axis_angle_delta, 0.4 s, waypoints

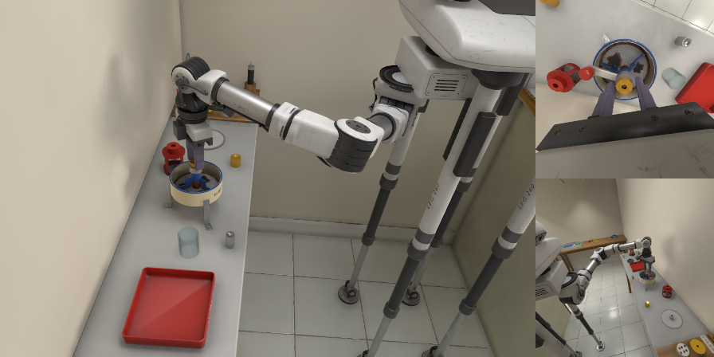R 763 131 162, 0 0 -100, -44 90 0, 36. Camera 684 981 801, -9 -77 -63, -100 6 7

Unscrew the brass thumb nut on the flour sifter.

position: 0.0 0.0 -0.1; rotation: -0.12 0.41 0.90 0.3; gripper: 1.6
